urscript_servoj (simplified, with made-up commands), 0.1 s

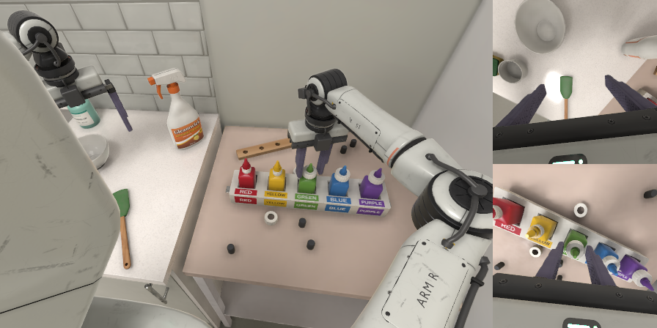R joints 99 39 -98 72 -82 90 -163, 564 -277 978, 0 0 -100, 27 -96 0, 47. L joints 110 38 -93 73 -78 104 -104, 537 261 1098, 0 0 -100, 64 -77 0, 128. Torso joints 370. Base. Camera 98 -192 1538, 64 12 -76, 12 -99 -6
right: servoj([1.7349, 0.6849, -1.7111, 1.2570, -1.4350, 1.5740, -2.8468])
right: rq_move(161)
left: servoj([1.9214, 0.6642, -1.6191, 1.2765, -1.3546, 1.8116, -1.8110])
left: rq_move(0)
set_torso([0.370])
set_base([0.000, 0.000, 0.0000])

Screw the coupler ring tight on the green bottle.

right: servoj([1.7342, 0.6850, -1.7108, 1.2569, -1.4355, 1.5734, -2.8493])
right: rq_move(211)
